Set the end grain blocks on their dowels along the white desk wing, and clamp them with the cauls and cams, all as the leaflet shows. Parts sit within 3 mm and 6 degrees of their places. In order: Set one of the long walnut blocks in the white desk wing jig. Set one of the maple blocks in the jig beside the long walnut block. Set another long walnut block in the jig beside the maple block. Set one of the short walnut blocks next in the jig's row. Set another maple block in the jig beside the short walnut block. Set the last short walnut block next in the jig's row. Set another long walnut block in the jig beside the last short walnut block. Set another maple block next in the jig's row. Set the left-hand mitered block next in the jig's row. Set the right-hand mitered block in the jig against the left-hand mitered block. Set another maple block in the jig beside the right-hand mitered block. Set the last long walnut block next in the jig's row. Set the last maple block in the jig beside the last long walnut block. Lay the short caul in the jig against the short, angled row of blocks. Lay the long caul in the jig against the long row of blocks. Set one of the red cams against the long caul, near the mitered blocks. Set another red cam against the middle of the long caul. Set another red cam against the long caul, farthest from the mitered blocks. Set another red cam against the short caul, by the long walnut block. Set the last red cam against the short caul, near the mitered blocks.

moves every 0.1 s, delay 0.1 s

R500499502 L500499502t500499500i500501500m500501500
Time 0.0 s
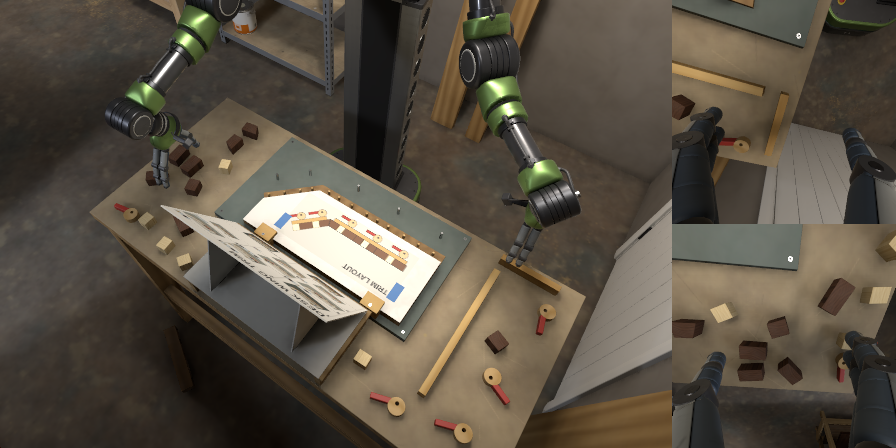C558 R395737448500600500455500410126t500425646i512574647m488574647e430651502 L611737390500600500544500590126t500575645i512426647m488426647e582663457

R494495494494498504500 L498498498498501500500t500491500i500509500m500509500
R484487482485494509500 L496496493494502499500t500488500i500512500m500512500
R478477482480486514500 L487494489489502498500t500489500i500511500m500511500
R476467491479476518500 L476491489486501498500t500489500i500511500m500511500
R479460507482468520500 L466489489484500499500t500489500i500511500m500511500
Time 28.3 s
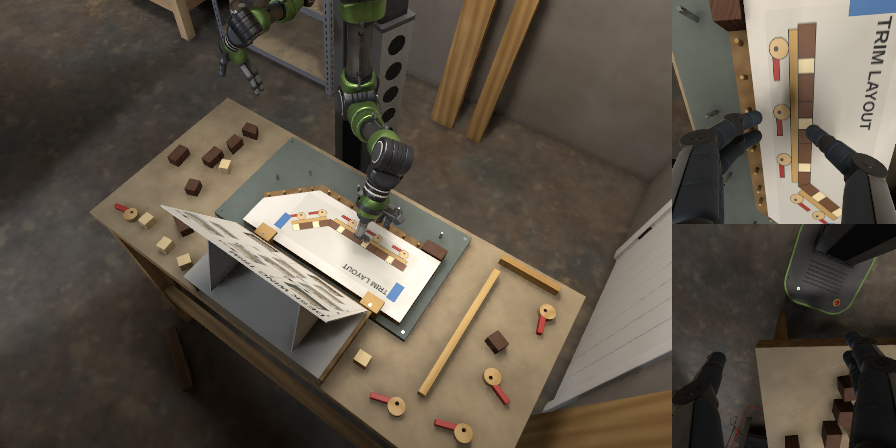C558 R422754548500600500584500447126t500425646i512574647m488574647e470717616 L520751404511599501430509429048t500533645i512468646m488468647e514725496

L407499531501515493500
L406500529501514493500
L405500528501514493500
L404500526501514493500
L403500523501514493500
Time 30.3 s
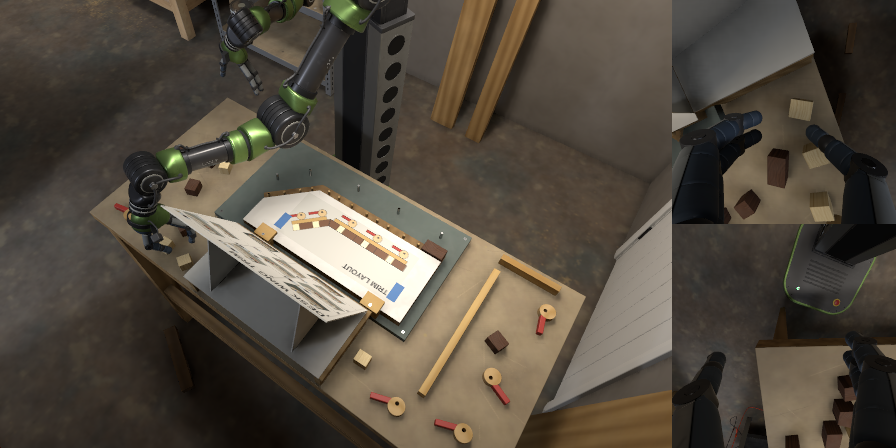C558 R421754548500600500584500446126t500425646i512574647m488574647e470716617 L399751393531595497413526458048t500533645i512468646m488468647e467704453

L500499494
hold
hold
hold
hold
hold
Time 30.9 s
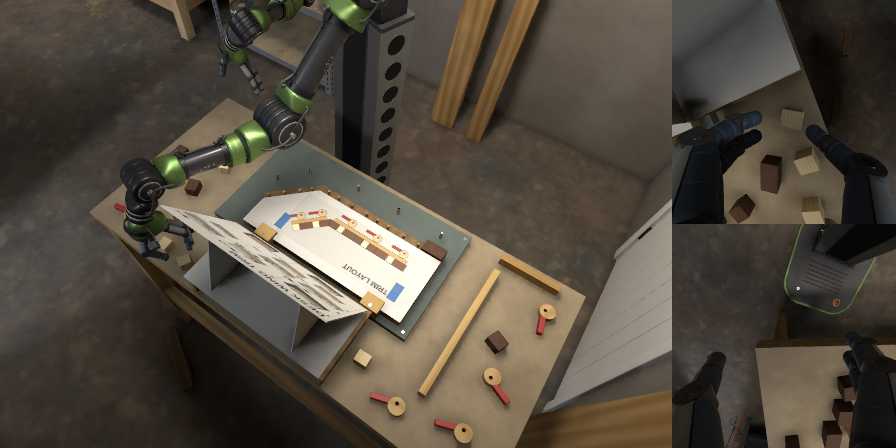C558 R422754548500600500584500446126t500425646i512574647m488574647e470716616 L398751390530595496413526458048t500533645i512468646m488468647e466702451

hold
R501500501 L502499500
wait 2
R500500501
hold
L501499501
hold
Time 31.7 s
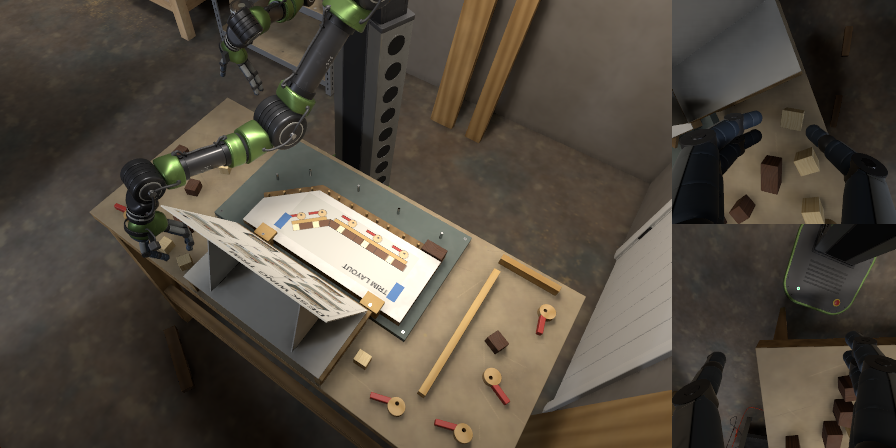C558 R421754549500600500584500446126t500425646i512574647m488574647e471716617 L398751390530595496413526458048t500533645i512468646m488468647e466702451

R501499502t500504500i500496500m500496500
R497499506t500512500i500488500m500488500 L501502502
R493499513 L502506502499499500500
R484500525t500511499i500489499m500489499 L502518503499498501500
R478500535t500511499i500489499m500489499 L502529503
R477500538t500511500i500489500m500489500 L502538503
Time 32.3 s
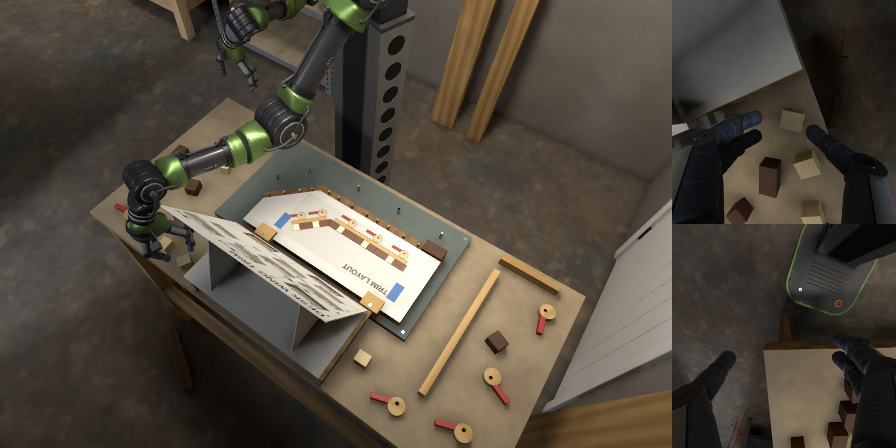C558 R418754553500600500584500446104t500439646i512560647m488560647e474715617 L399754390530595496414525456048t500533645i512468646m488468647e466703451

R480499533t500512500i500488500m500488500 L502540502501499500500
R487499523t500513500i500487500m500487500 L501533501
R492500513t500512500i500488500m500488500 L501522501t500496500i500504500m500504500
Rt500512500i500488500m500488500 L500512501t500489500i500511500m500511500
R499500503i500493500m500493500 L501506501t500492498i500505499m500506499
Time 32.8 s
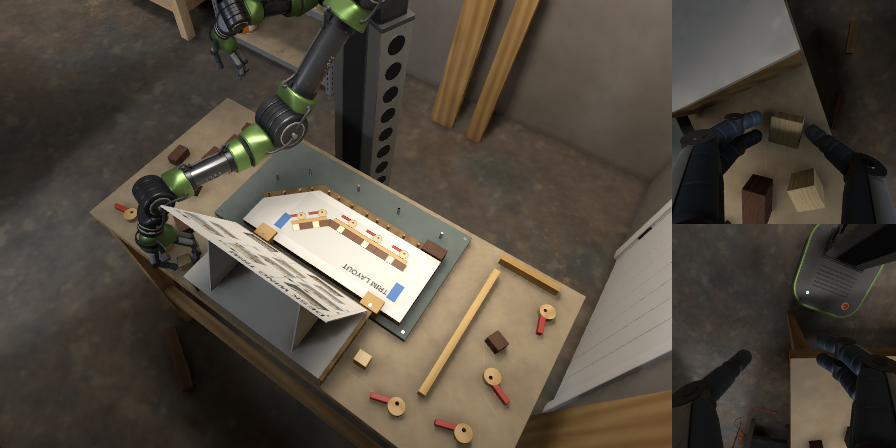C558 R412754563500600500584500446068t500457645i512542646m488542646e489713612 L399766390530595497414526456045t500531646i512470646m488470647e467703451

Rt500508499i500494499m500494499 Lt500498500i500502500m500502500
Rt500503500i500497500m500497500 Lt500499500i500500501m500501500
Rt500507499i500494500m500494500 Lt500488497i500510498m500510498
Rt500518496i500486498m500486498 Lt500476491i500519494m500519494
Rt500503500i500498500m500498500 Lt500470486i500524491m500524491
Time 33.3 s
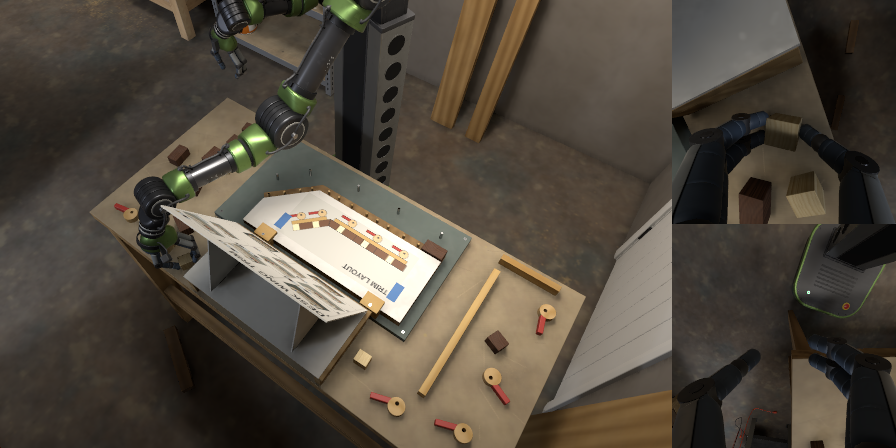C558 R412754563500600500584500446049t500467645i512533646m488533646e489713612 L399768391530595497414525456031t500524645i512476646m488476646e467703451

Rt500497501 Lt500473487i500522492m500522492
Lt500473488m500522492
Rt500495501 L501498501
L501494501m500523492
L501488501
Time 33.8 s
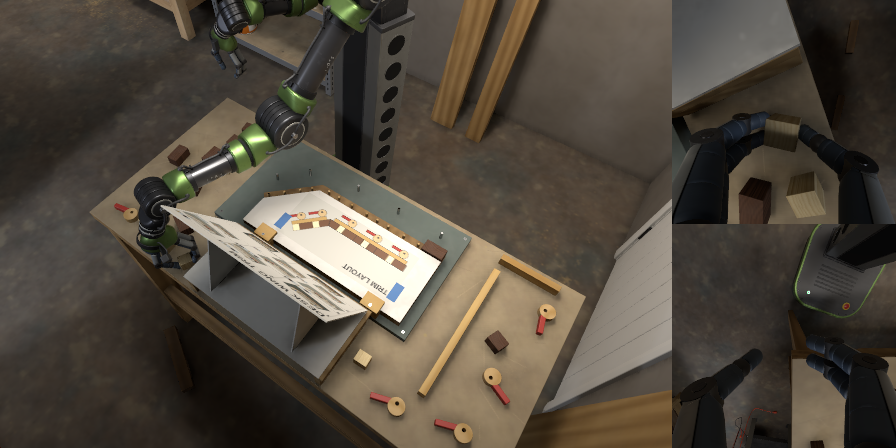C558 R412754563500600500584500446048t500467645i512532646m488532646e489713612 L399767391530595497414525456029t500522644i512476646m488477646e467703451

L500475500
L500463501
L499457505
L497459512
L495471529499502499500
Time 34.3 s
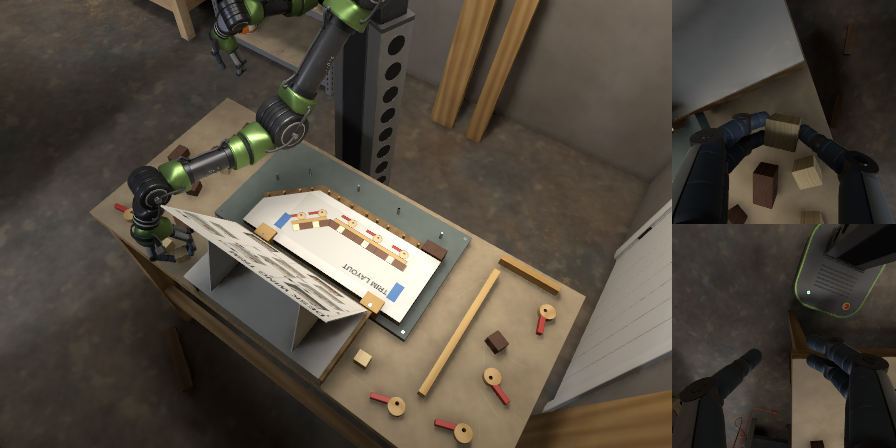C558 R412754563500600500584500446048t500467645i512532646m488532646e489713612 L399757391529596497414525456029t500522644i512477646m488477646e467704452

L494482547498504499500
L500491566497507497500
L510495577497509497500
L525497581497510496500
L540498579497510496500
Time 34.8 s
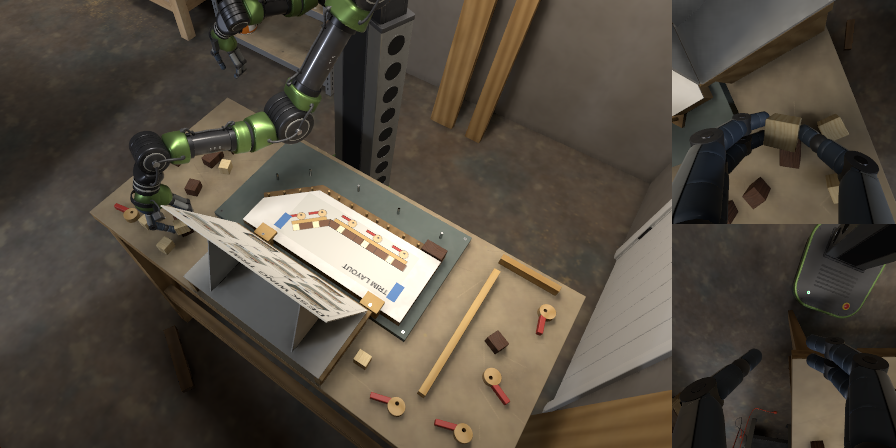C558 R412754563500600500584500446048t500467645i512532646m488532646e489713612 L398751411531595492411526461029t500522644i512477646m488477646e470710461

L557498570
L571499557
L580500535501498500500
L582501513503493502500
L572501492505489503500
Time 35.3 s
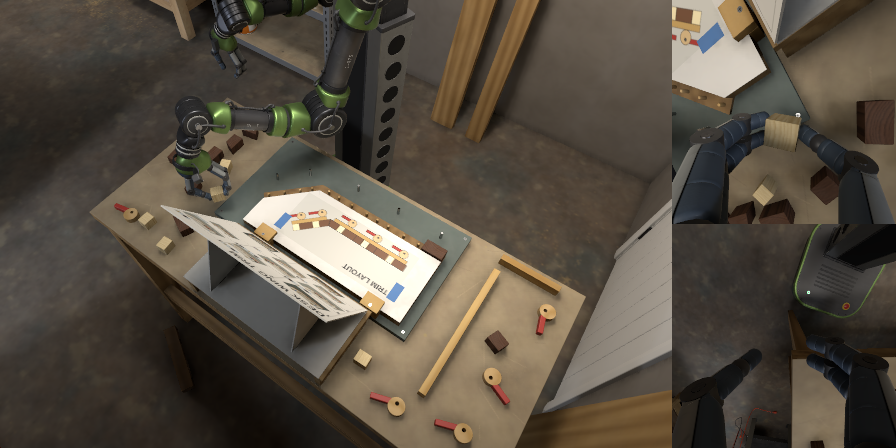C558 R412754563500600500584500446048t500467645i512532646m488532646e489713612 L421750434532594487410526466029t500522644i512477646m488477646e491722478

L558502479505487503500
L540501476504489502500
L526501478t500475489
L515500486
L508500492
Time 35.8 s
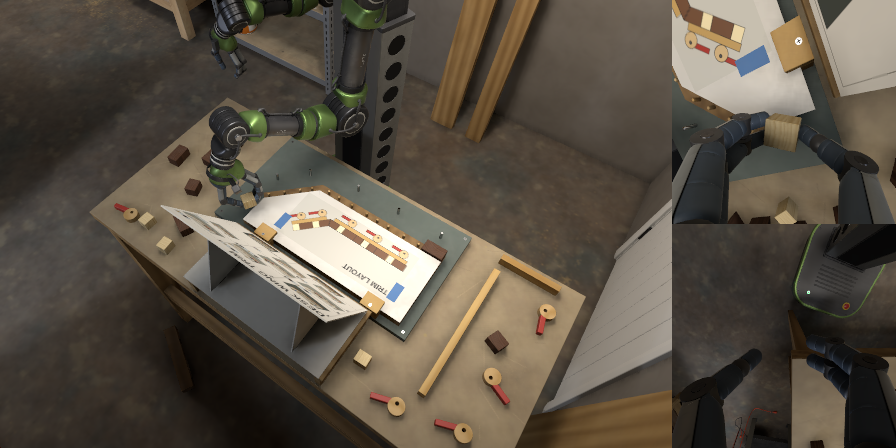C558 R412754563500600500584500446048t500467645i512532646m488532646e489713612 L440751427529595497414525456029t500522644i512477646m488477646e506725481

L504499496500500500500
L502499499
hold
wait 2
R501496500e499497499 L501496500e500497500
R501490500e499491499 L501490500e500491500
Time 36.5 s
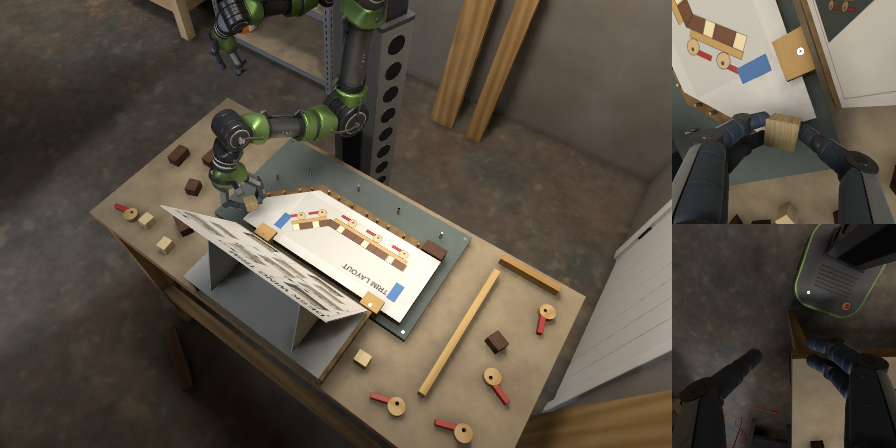C558 R412754563500600500584500446048t500467645i512532646m488532646e489713612 L441751426530595497414525456029t500522644i512477646m488477646e506725481

R501482500e499483499 L501482500e500483500
R501475501e500477499 L500474501e500476500
R501468501e499474499 L501467501e499472499
R501466501e499472499 L501466501e498471499
R500467500e499472499 L501467500e499471499
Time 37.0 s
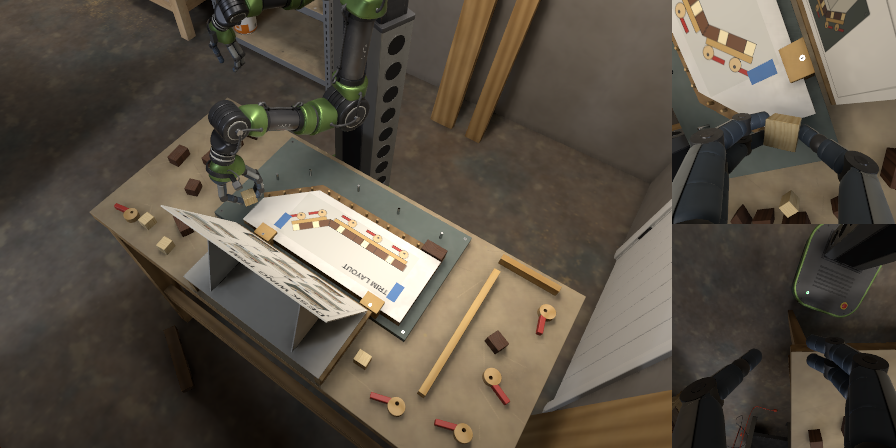C558 R412746563500600500584500446048t500467645i512532646m488532646e489707612 L441743426530595497414525456029t500522644i512477646m488477646e506719481

R500469500e499472499 L501469500e500471500
R500470500e499472499 L501470500e500471500
R501471500e500471500 L501471501e500471500
R501471501e500471500 L501471501e500471500
R501471501e500471500 L501471501e500471500
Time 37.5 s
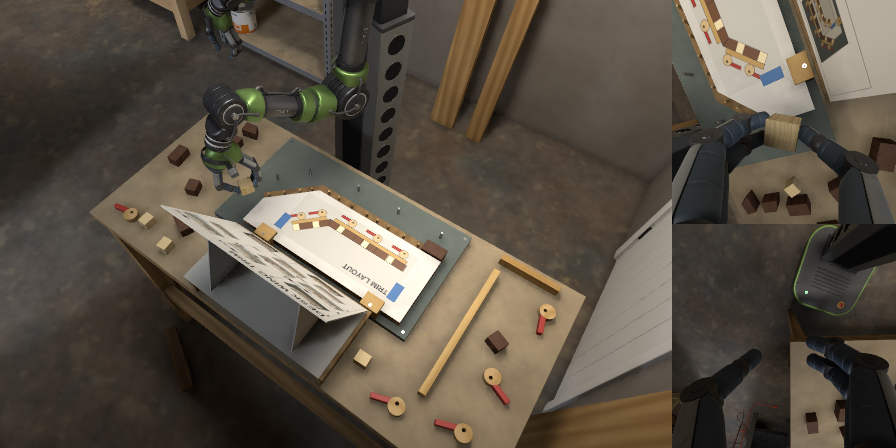C558 R412734563500600500584500446048t500467645i512532646m488532646e489696611 L441731426530595497414525456029t500522644i512477646m488477646e505708481

R501472501e500471500 L501472501e500471500
R501471500e500471500 L501471500e500471500
R501471500e500471500 L500471500e500471500
R501471500e500471500 L500471500e500471500
R501471501e500471500 L500471501e500471500
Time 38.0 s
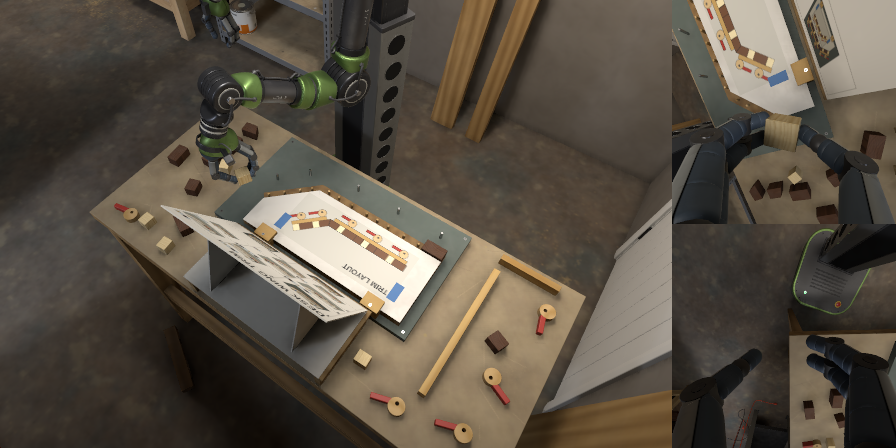C558 R412724563500600500584500446048t500467645i512532646m488532646e489685612 L441720426530595497414525456029t500522644i512477646m488477646e505697481

R501474501e501471500 L501474501e501471501
R501480501e501473500 L501479501e503474502
R501488501e501481500 Le502482502
hold
L501497500
